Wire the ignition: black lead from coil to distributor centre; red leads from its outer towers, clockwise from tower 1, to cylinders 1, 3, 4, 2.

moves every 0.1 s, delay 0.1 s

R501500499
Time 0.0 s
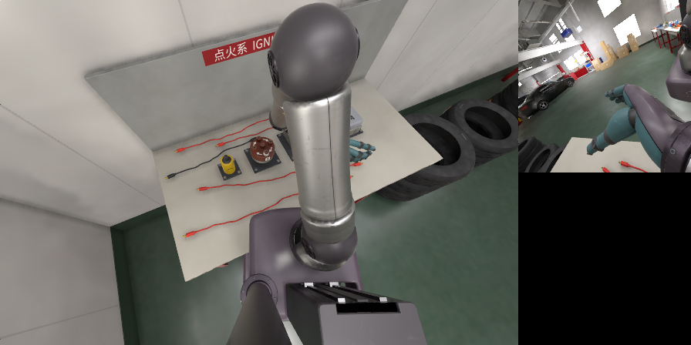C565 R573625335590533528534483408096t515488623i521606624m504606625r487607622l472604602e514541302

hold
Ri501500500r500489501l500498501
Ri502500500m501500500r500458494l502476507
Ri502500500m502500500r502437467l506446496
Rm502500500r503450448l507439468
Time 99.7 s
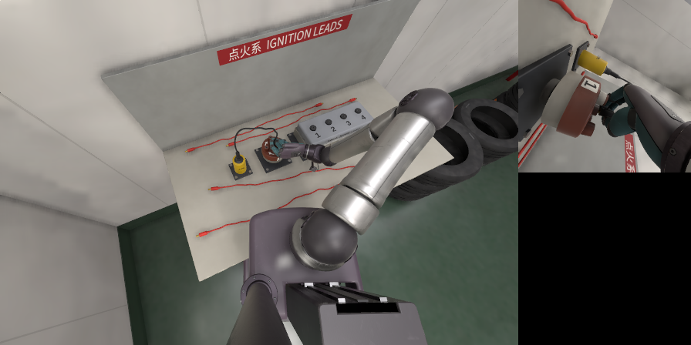C565 R515681368443517581418495443000t509544620i524558626m506552624r490543556l478542551e590586323

R502496491502499498500
hold
hold
hold
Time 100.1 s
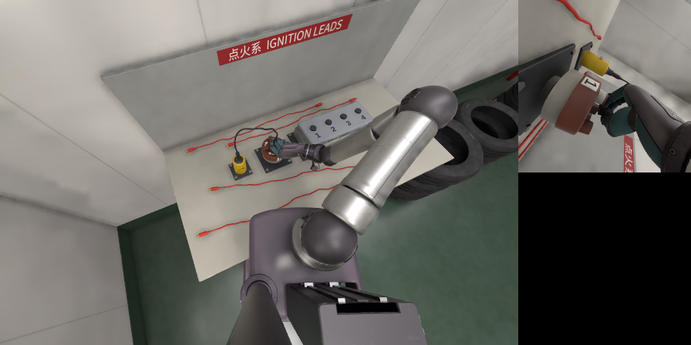C565 R515680368444517581418498443000t511544621i525558626m506552625r490543556l478542551e590585323

R500499495500500500500t506526486i496483493m499487492
R500499498t499500500i500499500m500499500
R499499499t500498500i500502500m501502500
Rt501497500i499504500m502504500
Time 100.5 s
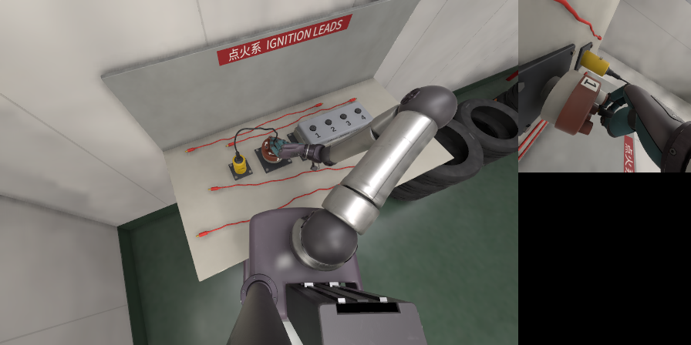C565 R515680368444517581418497443001t510541622i526560626m505554626r490543556l478542551e590586324

R500500500t501490501i500509499m501513499r500499502l500499501
Rt503484502i499510499m501517499r500496504l501498505
R501500499t503486502i499506499m500512500r500499505l500499504
R501499497501500500500t503493502i499501500m500504501r500499503l501498504
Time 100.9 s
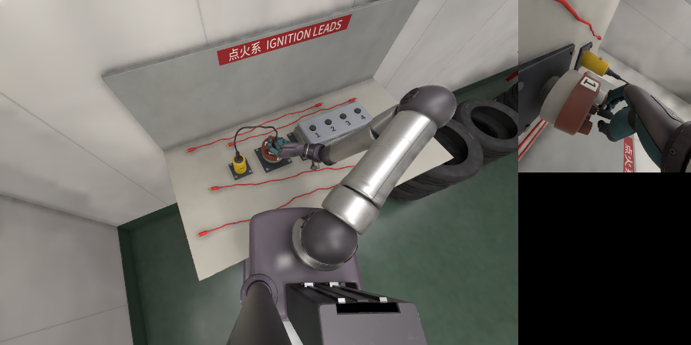C565 R515680369444517581418497443028t513527623i524570625m507569624r490541559l478540554e590586324

R501497494502500500500r500501504l500499504
R502495491503499500500l501499504
R502495491503499500500m500499500r499501503
R502496493r500500502
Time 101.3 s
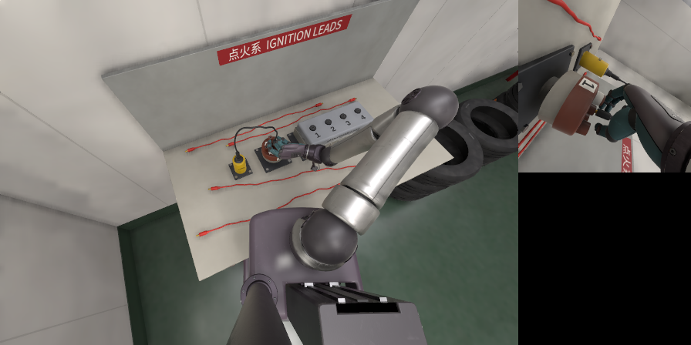C565 R516679367443515581418499443029t515525624i524569625m506569625r490542564l479539559e590585323

R502497495502500500500l500500501
R501498497r500499501
Rr500499501
hold
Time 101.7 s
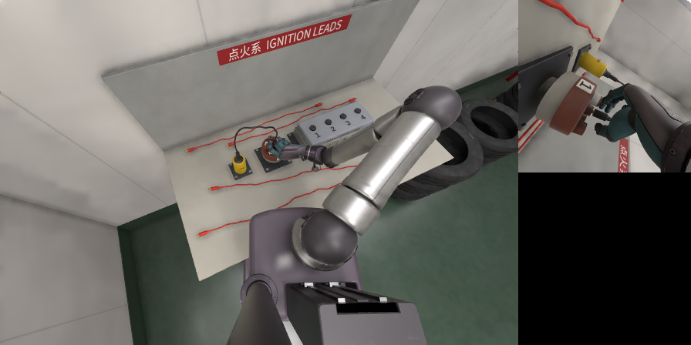C565 R516679366443514581418500443029t515525624i524569625m506568625r490540565l479539560e591585323

hold
Rt500505500i500495500m500495500r500500501
hold
Rt500505500i500494500m500495500
Rt500505500i500494500m500495500
Rt500504500i500494500m500495500
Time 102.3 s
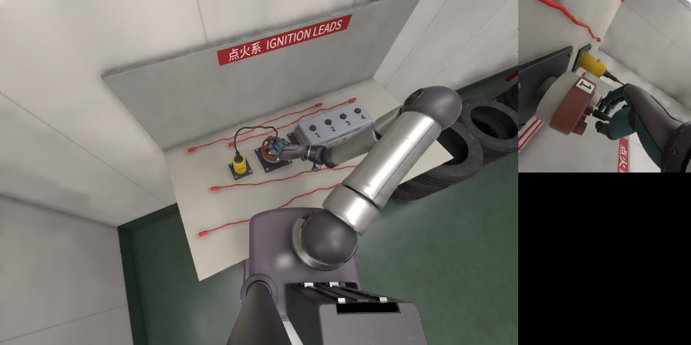C565 R516679366443514581418500443018t515530624i524563626m506563625r490540566l479539560e591585323

Rt500505500i500494500m500494500
Rt500501499i499498499m500499499
R500500499t501508497i499496498m500497498r500500499l500500499
Rt501515495i498493497m500495497r500500497l501500497
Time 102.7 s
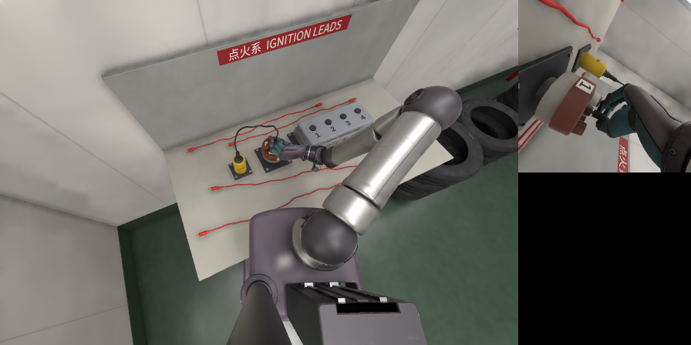C565 R516679366443514581418500443013t515532625i524560626m506560626r490540566l479539560e591585323

Rt502518494i498491497m499493497
Rr500500497l501501497
Ri499491497m499493497r500500497l501500497
Rr500500497l500500498
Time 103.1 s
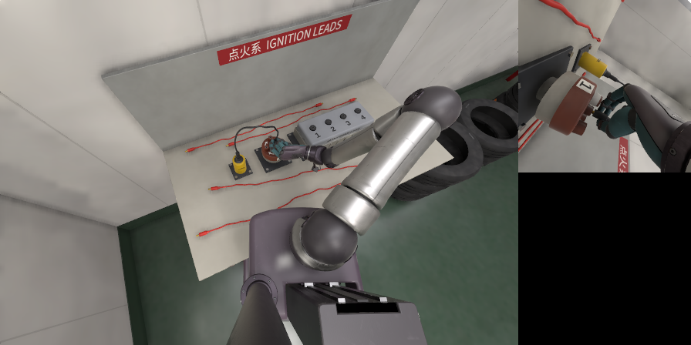C565 R516679366443514581418500443011t515534624i523559625m506559625r490540563l479539556e591585323

Rr500500497l500500498
R500499499499500500500t503522492i498488496m500490496r500500497l500501498
R500500501493500501500t506538480i496479491m499482490r500501498
R500502503486500502500t509552463i494471484m499474483l500501499
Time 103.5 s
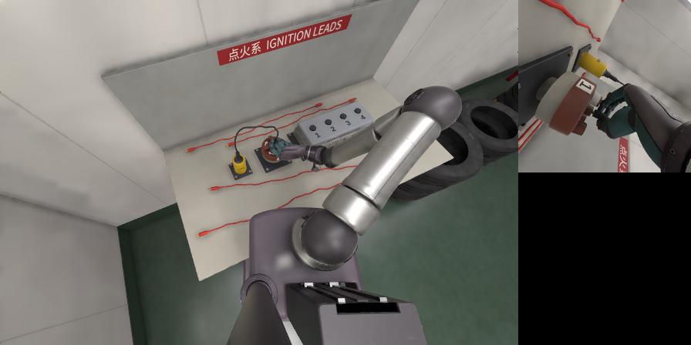C565 R516679366443514581418499443010t515534624i524559625m506559625r490540559l479540553e591585323

R500504504483500505500t510552462i494471484m500474483r499501498l500501499
R501506504482501507500i494469483
R502510503484501508500t510549464m501473483r500501498l500501499
R503512502485502509500m499471482l500501499
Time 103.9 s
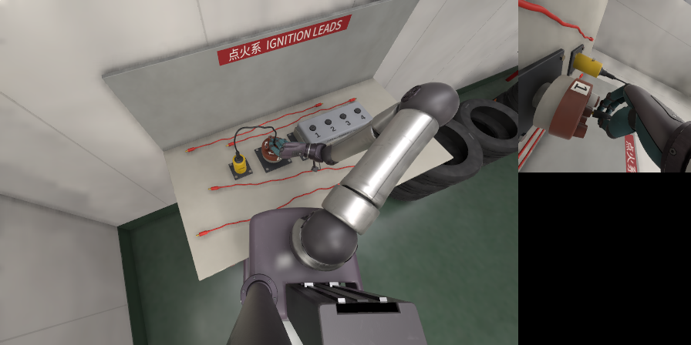C565 R516679368442524578419485444007t513538622i525559625m505560625r490541557l479541552e589584325

R504514501488502509500e506520504
R504515501490502508500e508523503
R503516500493501505500i494470484r499501499
R503514500
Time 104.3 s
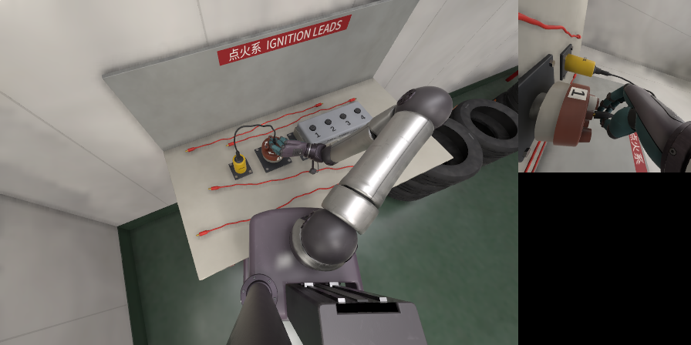C565 R516680368440527576420470447005t506541620i524559625m506563626r490542556l478542551e590589326

R502512499
R502511498499500500500t518542469i495469483
R503510497500501502500
R503510497502501505500
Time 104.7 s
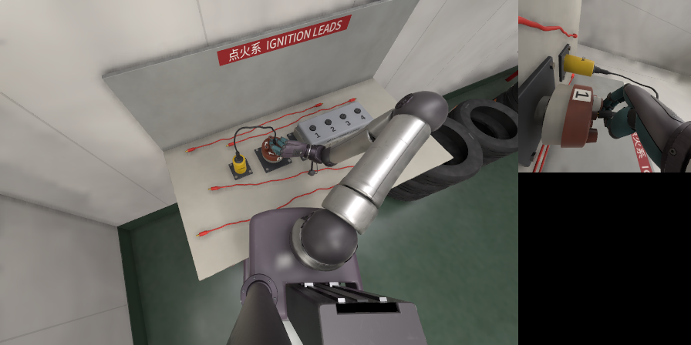C565 R516682368439527575421466448001t503544619i523559625m506562626r490543556l478542551e591592326

R504510496504501506500
R504510495507500506500
R504510495508500502500
R504509494508500498500
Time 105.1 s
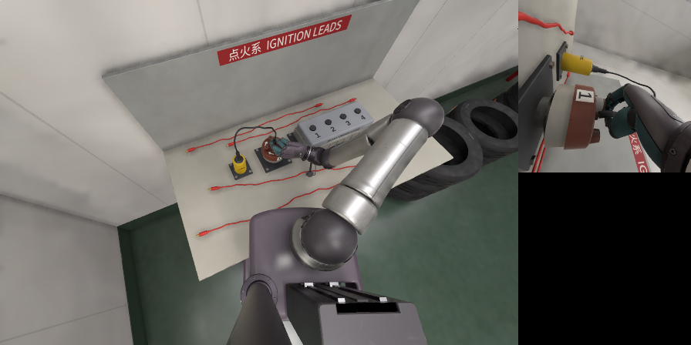C565 R516682368438519576424462448001t502545618i523559625m506562627r490543556l478542551e593598326

R504508494506500494500
R503507495505500491500
R502503495506500486500
R502499496508500481500
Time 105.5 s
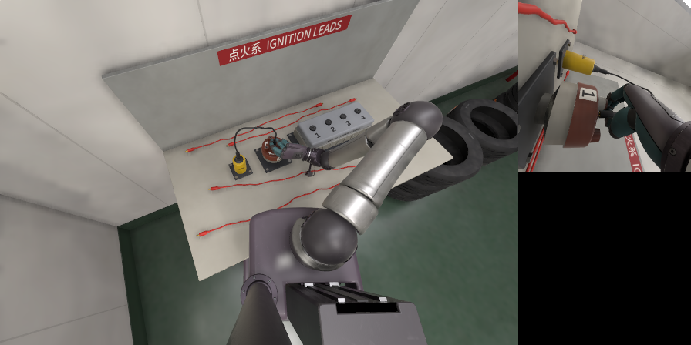C565 R516682368439516577423468445001t502544618i523559625m506562627r490543556l478542551e593596326

R501496495512500478500
R500495494514500478500
R500495494512500484500
R500495494
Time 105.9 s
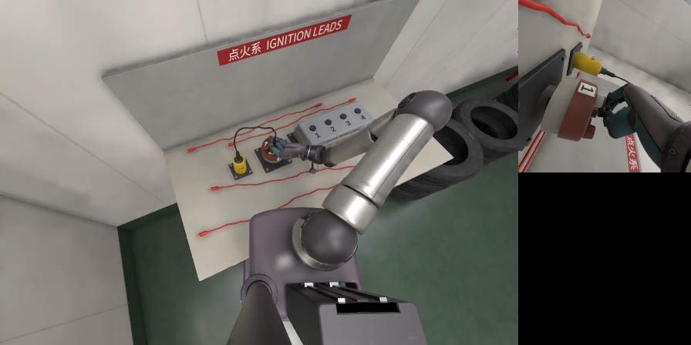C565 R516681368443520580418489444003t506542620i524561626m507560626r490543556l478542551e590586324

R500496494505499495500t515544468m498472481
hold
hold
R500497495
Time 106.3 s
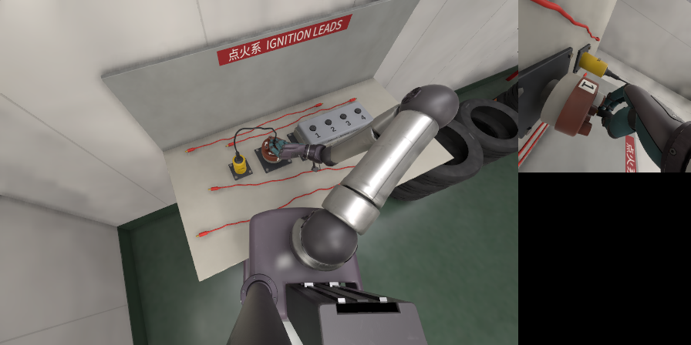C565 R516680367444520580418496443004t508542620i524561626m506560626r490543556l478542551e590585323

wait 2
R500498497501499500500t506526487i497482493m499485492
R500499498500500500500t499500500i500499500m500499500
R500499499t500498500i500502500m500502500
Rt500497500i499504500m500504500
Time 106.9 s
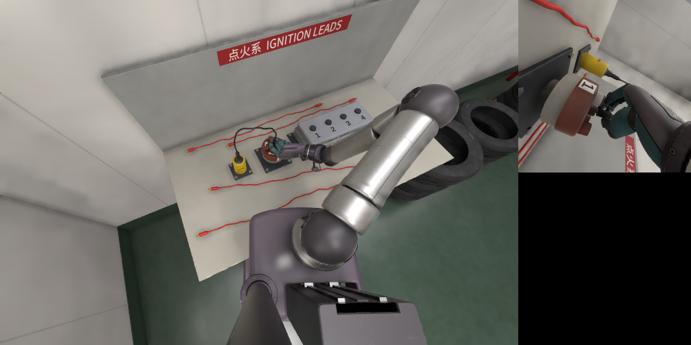C565 R516680367444520580418496443009t507539621i524563627m506561627r490543556l478542551e590585323

Rt502490500i499509499m500509498r500499502l500499501
Rt505487502m500509498r501497503l501498505
R500499498502500500500t506489503i500503500m501505499r500498506l500499503
R500497496504500500500i500499500m501500500r500499504l501498504
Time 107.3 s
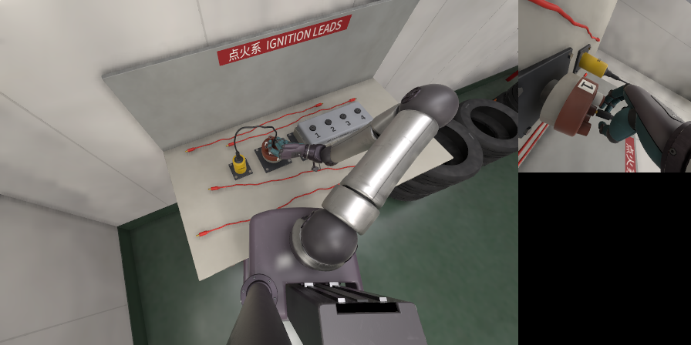C565 R516680368444520580418496443029t512527623i523571626m506570625r490540559l478540555e590585324

R500496494506499500500t503499501l501498503
R501495494506499500500i500498500r500500502
R501496495505499500500r500500502l500500502
Rr500500502
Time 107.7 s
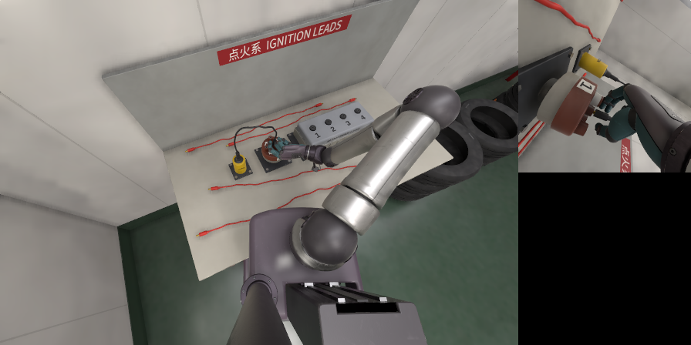C565 R516679366443515581418499443028t515525624i523568626m507569626r490540563l479538558e591585323

Rr500500502l500500501
Rr500500502l500500502
Rr500500502
hold
Rt500504501i500493500m500494500
hold
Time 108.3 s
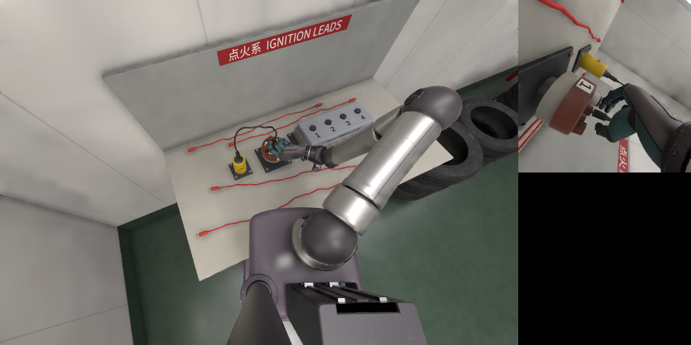C565 R516679366443514581418500443028t515526624i523568626m507568626r490540566l478539560e591585323

R499500499500501500500t500504500i500493499m500494499
Rt500506499i500493499m500494499
Rt500506500i500498500m500494500
hold
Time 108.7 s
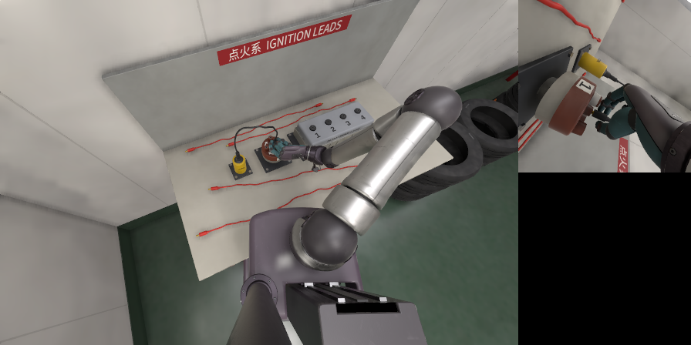C565 R516679366444514581418500443014t515531624i524560626m507560625r490540566l478539560e591585323

Rt501503499i500497499m500499499l501500499
Rt501509496i499493497m499497497r500500498l501501498
Rt502515494i498491497m499493496r500500497l501500497
Rt502516494i498491497r500500497l501500497
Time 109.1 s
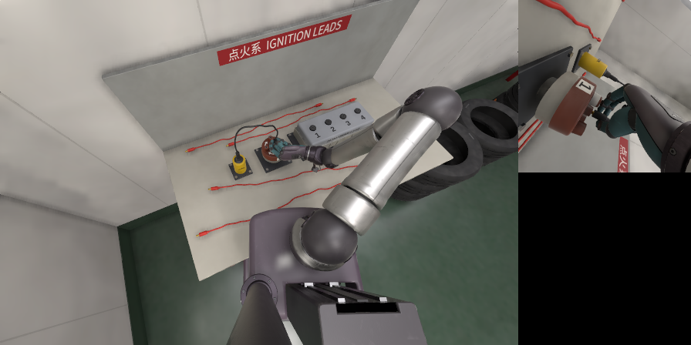C565 R516679366444514581418500443012t515532624i524559625m506559625r490540565l479539559e591585323

Rr500500497l501500497
Ri499491497r500500497
Rr500500497l500500498
Rr500500497l500500498
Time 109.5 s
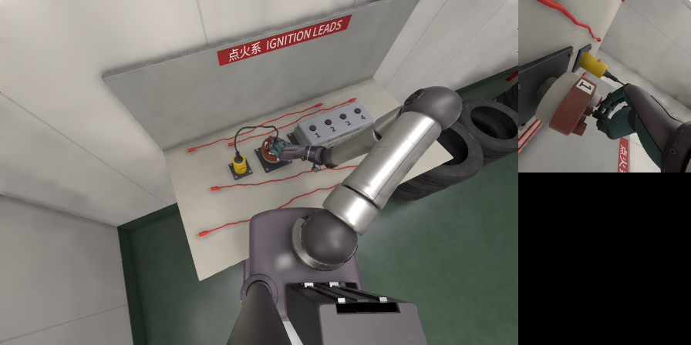C565 R516679366444514581418500443011t515533624i524559625m506559625r490540560l479539555e591585323

hold
R500499499499500500500t502521493i498488496m500491496r500501498l500501498
R499499501496500499500t505538481i496479491m499482491
R499498502492500497500t509551464i494471484m498474484l500501499
R499500503490500498500t509551463i493470483m497474483r500501499l500501499
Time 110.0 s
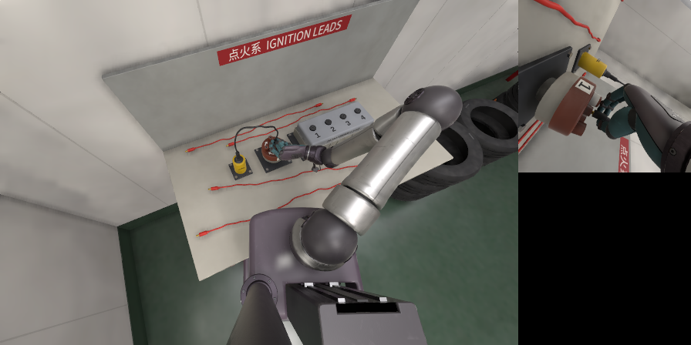C565 R516679366444517581418499443009t515534623i525558625m507558624r490541558l479540552e590584323

R499502503490500499500t509552463i493469483m497473483e494494502
R500505503490500501500r499501499l500501499
R500507502490500502500m498472482r499501499
R501509502490501503500
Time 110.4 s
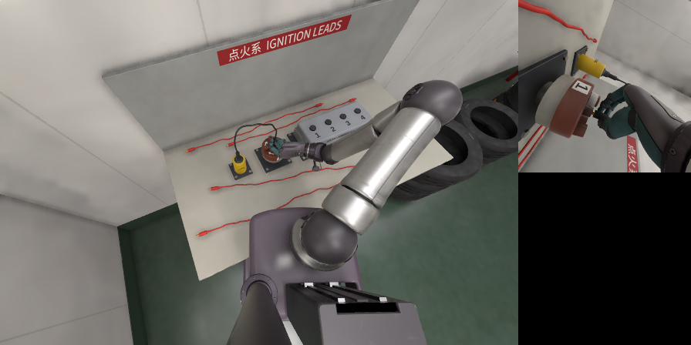C565 R515679367444526578418493443008t512535623i523558625m506559625r490542557l478541551e588582324

R501510501491501504500
R502512501493501504500
R503512501494501504500
R503513501t515551463r500501499
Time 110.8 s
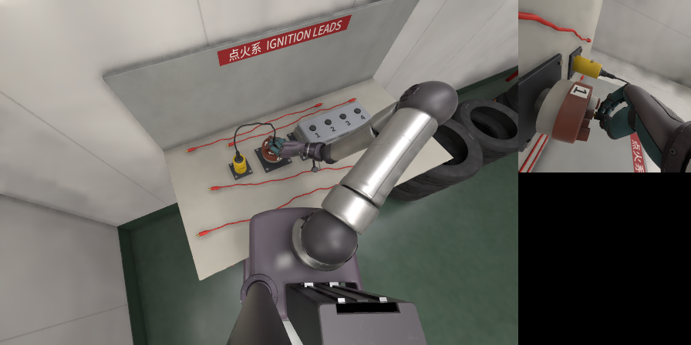C565 R515680368442528577418484445007t508536622i523556625m505560625r490542557l478542551e588584325

R503514501497501501500
hold
hold
R503512500500501502500
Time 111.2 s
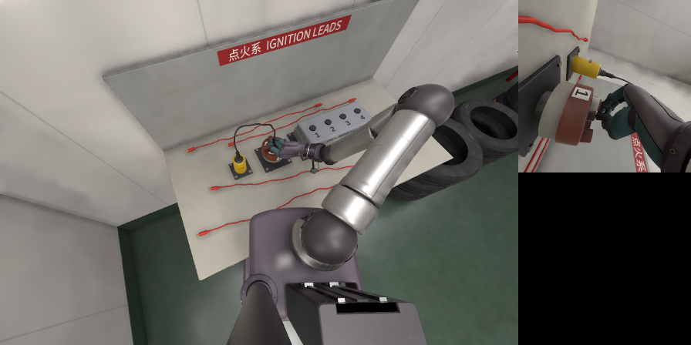C565 R515681368442528576419480445006t505537621i523556625m505561625r490543556l478542551e589586326

R504512500502501505500
R504512500504501506500
R504512499506501506500
R504512499507500502500t519548466
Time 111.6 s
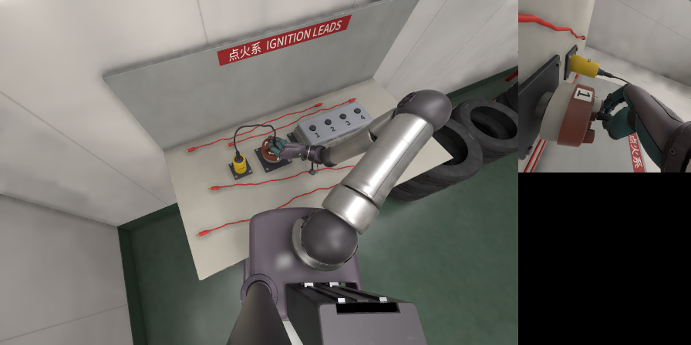C565 R515681367440521577420476445006t504538621i523556625m505561626r490543556l478542551e591591326

R504511499507500498500
R503510499506500494500
R502509500504500491500
R502505501503501489500
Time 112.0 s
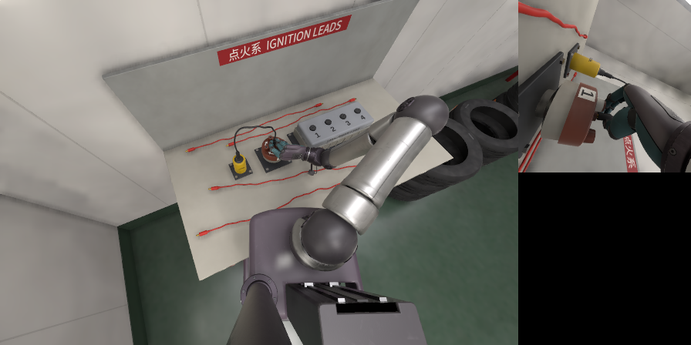C565 R515682367441517579420481443006t503538621i523557625m505561626r490543556l478542551e592592325

R501501501502501488500
R501498501504501488500
R500497500507500488500
R500496500
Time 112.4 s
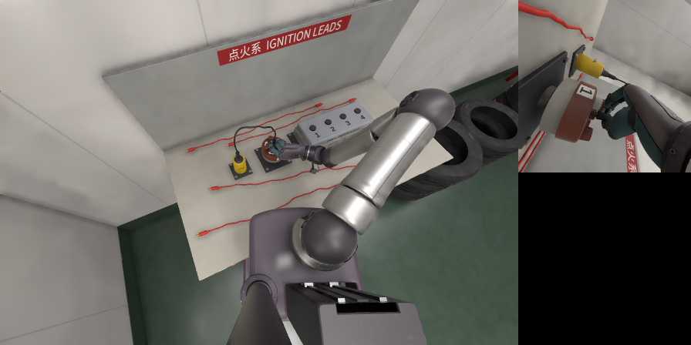C565 R516681367443521580418491444007t506537622i523558626m506561626r490543556l478542551e590586324

R500496500
R500496500503500497500
R500497500
hold
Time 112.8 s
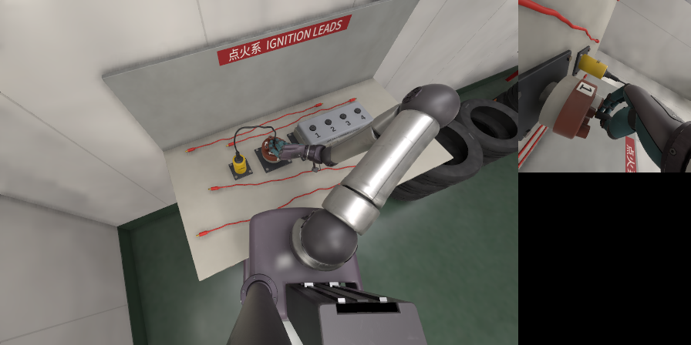C565 R516680366444521580418496443007t509537622i524559626m506560626r490543556l478542551e590584323

hold
R500499500501500500500t506529487i497483493m499484492
R500500499500500500500t499500500i500499500m500499500
Rt500498500i500502500m500502500
Rt500496500i499504500m500504500
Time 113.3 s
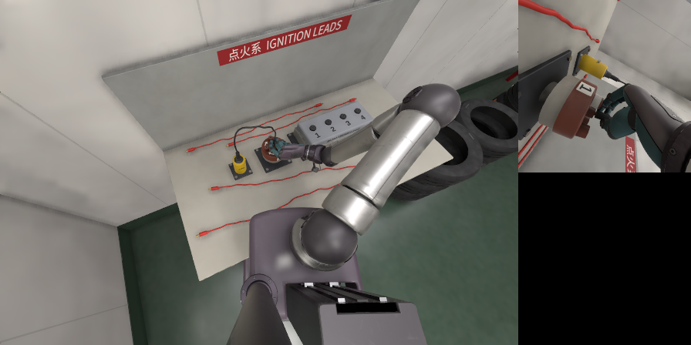C565 R516680366444521580418496443011t508535623i524560626m506562626r490543556l478542551e590584323

R500499499502500501500t502490500i500510499m500509499r500499502l500499501
R500498497505500501500t505489501i499510499m500509499r500497503l500499504
R501497496507500501500t505493501i500505499m500503499r500498506l500499503
R501497496507500501500t504498501r500499504l501499505
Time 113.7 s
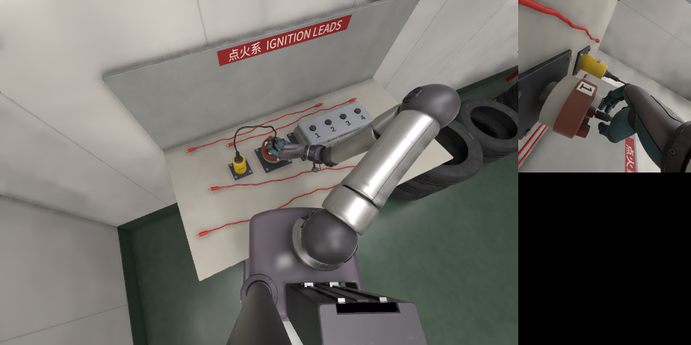C565 R516680366444519581418497443030t511525623i523570625m506571625r490541558l478540554e591585323

Rt502501501
R501499498503500500500i500499500r500500502l500500503
Rr500500502l500500502
Rt501500500r500500502
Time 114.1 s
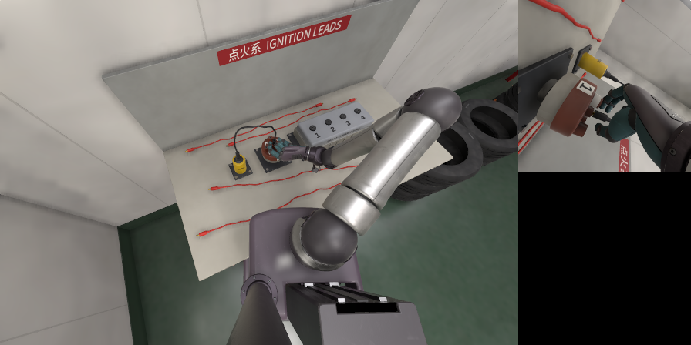C565 R516679366444514581418500443029t514525624i524569625m506569625r490540563l478540558e592586323

Rr500500502
Rr500500502l501500501
Rt500504500i500496500m500495500r500500502l501499501
hold
R500499499500499500500t500504500i500496500m500495500
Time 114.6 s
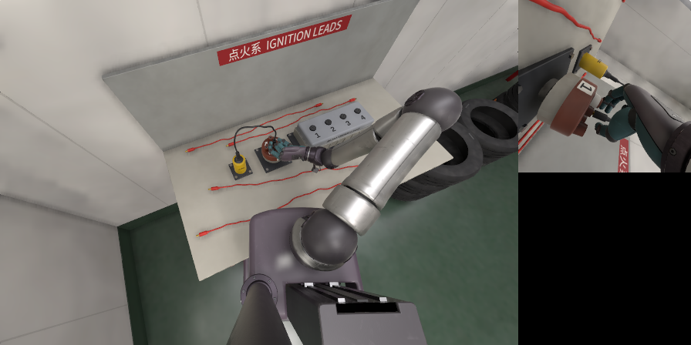C565 R516679366444514582418500443023t515528624i524566625m506565625r490540566l479539560e592586322

Rt500504500i500496500m500495500
Ri500496500m500495500
Rt500503500i500496500m500495500
Rt500504500i500496500m500501500
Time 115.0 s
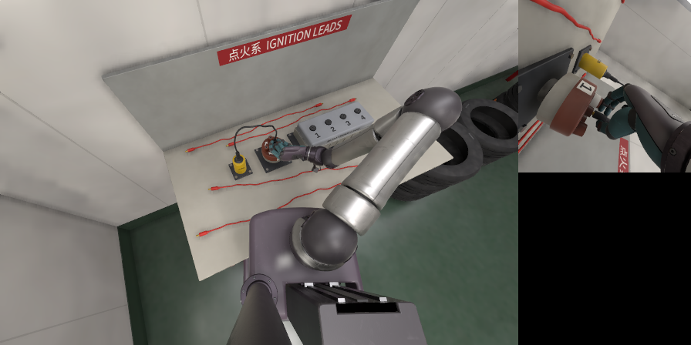C565 R516679366443514581418500443014t515531624i524561625m506560626r490540566l479539560e591585323

Rt500499500i500496500
Ri500496500
Rt500504499i500499499m500496499
Rt501512497i499496498m500493498r500501498l500501498
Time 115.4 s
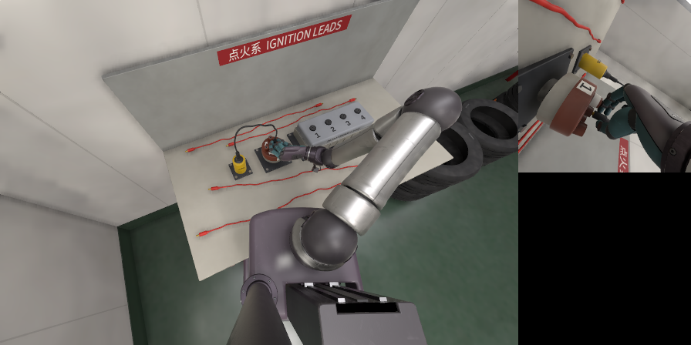C565 R516679366443514581418500443014t515531624i524559625m506561625r490540566l479539560e591585323

Rt502518494i498494497m500491496r500500497l501500497
Ri498492498m500492497r500500497l501500497
R500500499r500500497l501500497
Ri499492497r500500497
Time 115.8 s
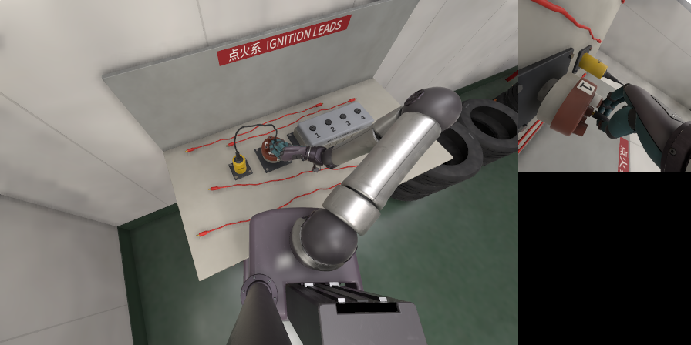C565 R516679366443514581418500443010t515534624i523558625m506559625r490540563l479539556e591585323

Rt501511497i499494498m499494498r500500498
Rt500504499i500498499m500498499r500500501l500500501
Rt500499500i500502500m500501500
Rt500497500i500504500m500504500
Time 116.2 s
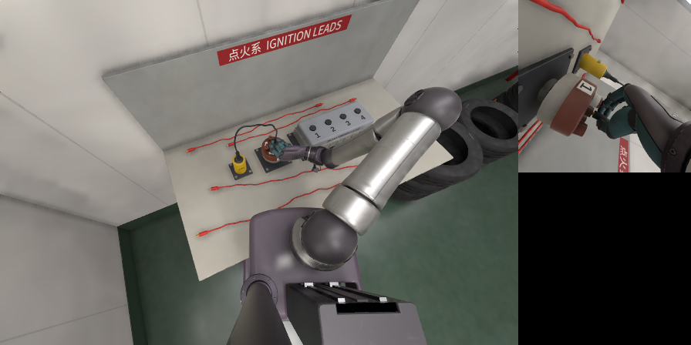C565 R516679366443514581418500443012t515533624i523559625m506560625r490540562l479539556e591586323

R499499500t500496500i500505500m500505500r500500501
R499499500499500499500
R499499500i500504500m500503500r500500501l500500501
R499499500m500502500r500500502l500500502
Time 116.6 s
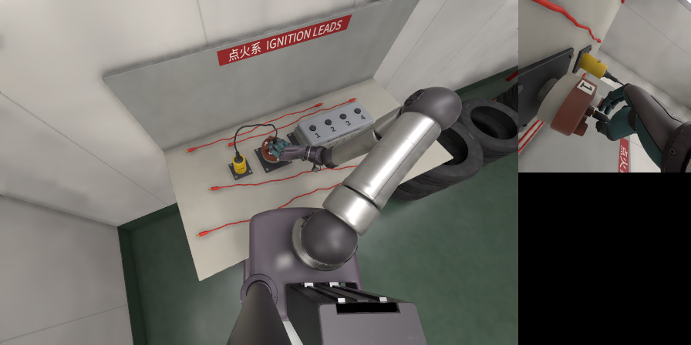C565 R516679366443515581418500443020t515529624i523564625m506565625r490540563l479539557e591585323

Rt500499500
Rr500500502l500500502
Rt500499500
Ri501500500
hold
Rt501504500i500496500m500495500
hold
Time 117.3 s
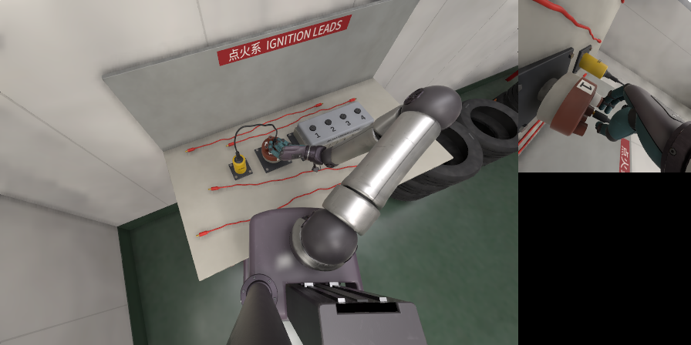C565 R516679366443516581418500443023t514528624i524566625m506566625r490540566l479539559e591585323

Ri500496500m500495500
Rt500503500i500496500m500495500
Rt500503500i500496500m500495500
Rt500498500i500496500m500500499
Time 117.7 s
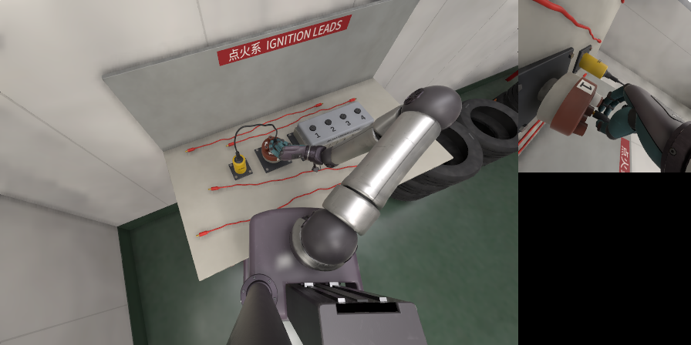C565 R516679366443516581418500443014t515532624i524560625m506560626r490540566l479539559e591585323

Rt500501500i500501500m500498499
Rt501508498i500498499m500496498l500500499
Rt501515496i499495498m499493498r500500497l500500497
Rt501518494i499492497m499491496l501500497
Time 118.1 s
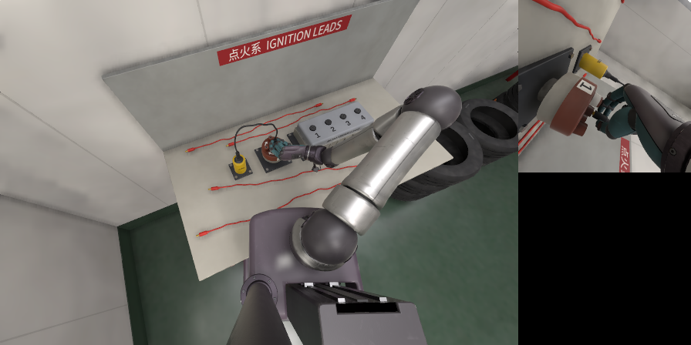C565 R516679366443516581418500443012t515532624i524559625m506559625r490540565l478539558e591585323

Rr500500497
Rm500491496r500500497l501501498
Rl500500498
Rr500500497l500500498
Rr500500497l500500498
hold
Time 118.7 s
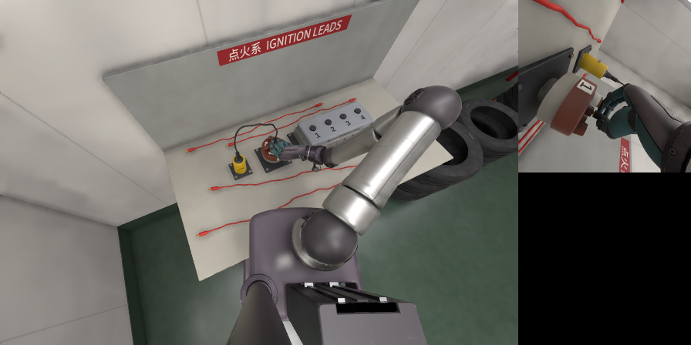C565 R516679366443516581418500443010t515533624i524559625m507559625r490540560l479540554e591585323

R500500499t502522492i498490497m499488495r500501498l500501498
R501501499498500503500t505538480i496481492m498480489l500501499
R501503500495500505500t509552463i495473486m497472482r499502499l500501499
R502506500493501508500t509552462i495473485m497472481l500501499
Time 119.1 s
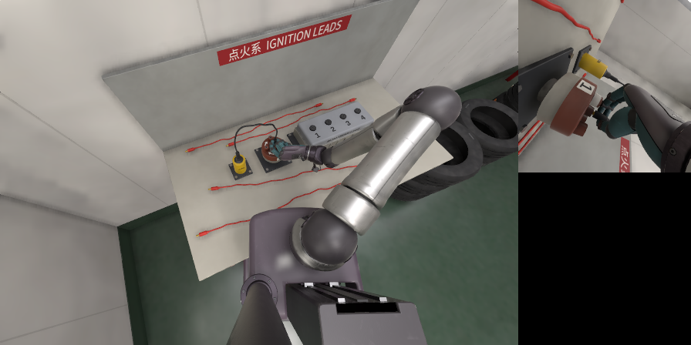C565 R516680366443516581418498443008t515535624i523558625m507558625r490541557l478541552e591586323

R502508500492501510500t510552463i495472485m497470481r499501499
R502510500492501511500m497470480r500501499
R502512500492500510500t512551463
R502513501493500509500
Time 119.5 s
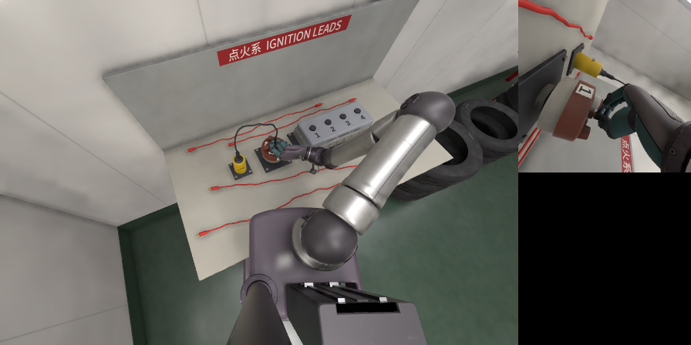C565 R516681366441515580419484443007t511535623i524556624m506559625r490542557l478542551e592591325

R502514501493500508500e506523502
R501512501495501506500
R502512500496501503500
hold
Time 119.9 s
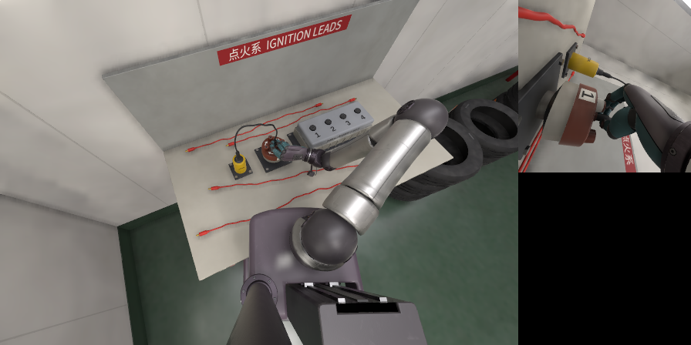C565 R516682367440514579421474444007t508536623i524555624m506560626r490542556l478542551e594596325

hold
Rt516551463i495476486m498469480r500501499
R502510501
hold
